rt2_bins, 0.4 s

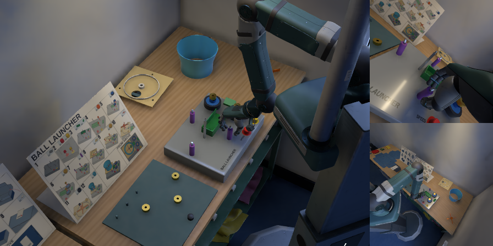R 345 212 943, 1 2 -100, 83 55 2, 33, tips 15 23 124, 24 71 125, 7 71 125. Base. Camera -683 785 2249, 63 -24 -74, -35 -94 0

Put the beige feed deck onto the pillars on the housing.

0 138 128 176 128 128 124 168 128 128 128 128 128 128 128 128 128 128 128 128
